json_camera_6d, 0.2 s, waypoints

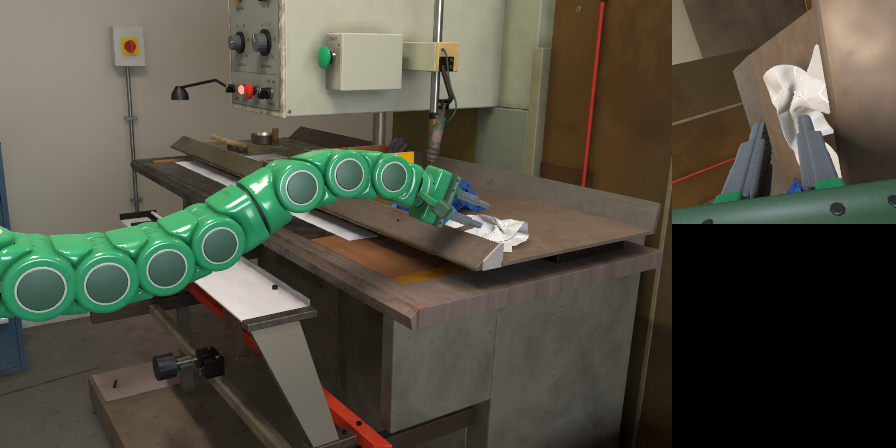R 255 -20 1216, 84 29 45, -36 93 8, 26. Camera 1295, 1 -97 -25
{"arm": {"position": [0.255, -0.020, 1.216], "rotation": [0.393, 0.233, -0.889, -0.363, 0.928, 0.083], "gripper": 0.026}}

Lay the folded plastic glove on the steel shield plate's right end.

{"arm": {"position": [0.243, -0.019, 1.211], "rotation": [0.393, 0.237, -0.888, -0.408, 0.911, 0.063], "gripper": 0.026}}
